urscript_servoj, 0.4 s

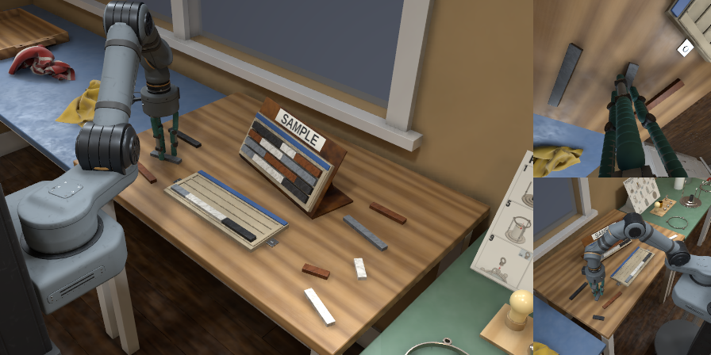R joints -18 -22 44 93 -14 50 40, 521 309 20, 0 -1 -100, -22 -98 1, 29. Torso joints 742. Base. Camera -255 -853 875, 59 57 -57, 70 -71 1
servoj([-0.3097, -0.3913, 0.7633, 1.6298, -0.2401, 0.8787, 0.6973])
rq_move(197)
set_torso([0.742])
set_base([0.000, 0.000, 0.0000])

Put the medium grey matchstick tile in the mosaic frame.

servoj([-0.3035, -0.3848, 0.6941, 1.6393, -0.2616, 0.9597, 0.6765])
rq_move(217)
